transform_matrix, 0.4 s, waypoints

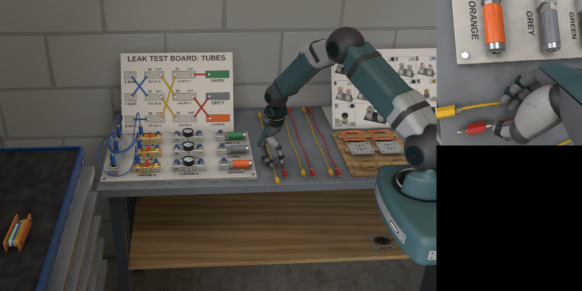R 334 -446 826, -41 43 -80, 55 -59 -60, 25, tips 15 26 124, 23 66 125, 7 66 125. Base. Camera 626 1038 1797, -5 -85 -52, -100 6 0
matrix: 0.731 0.547 -0.407 0.334 0.682 -0.588 0.434 -0.446 -0.002 -0.595 -0.804 0.826; gripper: 0.025; thumb: 0.015 0.026 0.124; index: 0.023 0.066 0.125; middle: 0.007 0.066 0.125
base: 0.000 0.000 0.000

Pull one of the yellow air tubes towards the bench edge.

matrix: 0.730 0.546 -0.410 0.335 0.683 -0.584 0.439 -0.388 0.000 -0.601 -0.800 0.824; gripper: 0.028; thumb: 0.015 0.026 0.125; index: 0.024 0.069 0.125; middle: 0.007 0.069 0.126
